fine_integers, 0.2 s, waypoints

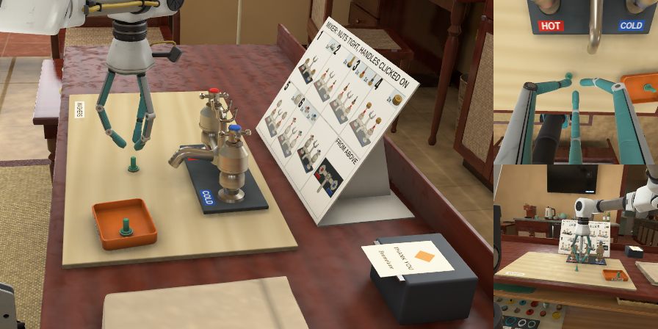R 492 -239 82, 0 0 -100, -58 -82 0, 20, tips 0 -16 200, 14 8 200, -15 8 200. Base. Camera 298 -1375 626, 31 83 -45, 94 -33 6
49168,-23937,8217,29929,-9484,-55,2042,0,-1645,19990,1442,826,19956,-1465,813,19962,0,0,0

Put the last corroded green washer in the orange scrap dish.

49606,-22187,7345,29962,-9484,-18,2050,0,-1639,19993,1446,838,19951,-1392,840,19954,-11,-3,1
